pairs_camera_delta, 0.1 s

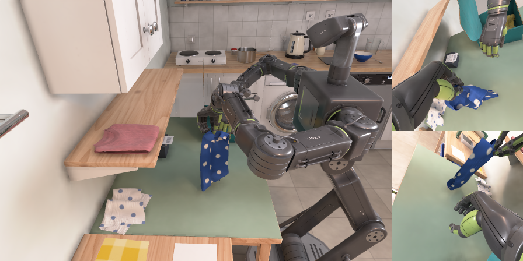R 163 17 1254, 2 86 50, -47 45 -76, 36, tips 15 22 124, 21 72 126, 4 72 125, -12 72 121, -27 74 109. L 65 1 1028, 4 86 51, 51 42 -75, 0, tips 14 -40 124, 22 -51 126, 1 -50 125, -12 -47 121, -27 -49 109. Base. Camera 1625, -3 -86 -51

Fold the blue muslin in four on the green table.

R: position x=+4 y=-2 z=+2 rotation rx=+0.1 ry=-5.8 rz=-3.6 grip=-1 thumb thumb_x=+0 thumb_y=+0 thumb_z=+0 index index_x=+0 index_y=-1 index_z=+0 middle middle_x=+0 middle_y=+0 middle_z=+0 ring ring_x=+0 ring_y=+0 ring_z=+0 little little_x=+0 little_y=+0 little_z=+0 | L: position x=+5 y=-13 z=+15 rotation rx=+0.1 ry=+6.5 rz=+3.8 thumb thumb_x=+7 thumb_y=-37 thumb_z=-22 index index_x=-4 index_y=+24 index_z=-12 middle middle_x=+3 middle_y=+11 middle_z=-6 ring ring_x=+0 ring_y=+0 ring_z=+1 little little_x=+0 little_y=+0 little_z=+0 | base forward=+0 left=+0 turn_left=+0.0
